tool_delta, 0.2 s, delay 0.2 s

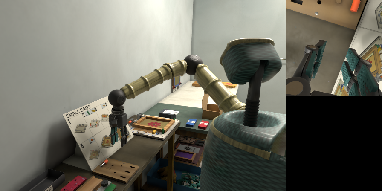R -128 521 1059, 2 100 0, -90 1 43, 45. Camera 595, 0 25 97, 100 1 0

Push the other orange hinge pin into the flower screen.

R579513509499501500500
